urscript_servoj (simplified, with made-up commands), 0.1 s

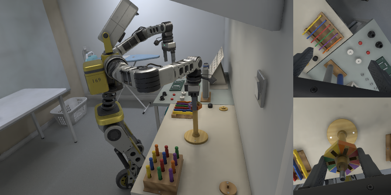R joints -48 99 47 115 -85 87 66, 360 -385 196, 0 0 -100, -58 -82 0, 57. L joints 112 12 -88 88 111 -97 78, 403 -10 338, 0 0 -100, 0 100 0, 110. Torso joints 437. Base. Camera -61 -1116 628, 22 89 -40, 94 -30 -13
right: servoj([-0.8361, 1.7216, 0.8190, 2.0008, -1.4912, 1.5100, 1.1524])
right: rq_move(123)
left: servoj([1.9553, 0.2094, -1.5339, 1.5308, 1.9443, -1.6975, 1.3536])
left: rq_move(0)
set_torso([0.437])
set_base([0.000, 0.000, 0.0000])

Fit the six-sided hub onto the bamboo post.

right: servoj([-0.8444, 1.7219, 0.8104, 2.0017, -1.4993, 1.4948, 1.1534])
right: rq_move(146)
set_base([0.000, 0.000, 0.0001])
